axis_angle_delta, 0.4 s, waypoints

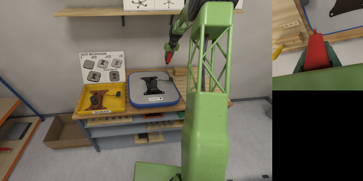R 992 15 1046, 20 4 -98, -22 97 -1, 41. Base. Camera 22 204 1534, 72 8 -69, 11 -99 0

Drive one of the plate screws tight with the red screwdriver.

position: -4.7 7.5 0.2; rotation: 0.35 0.93 -0.07 0.9; gripper: 3.2
base: 0.0 0.0 0.0
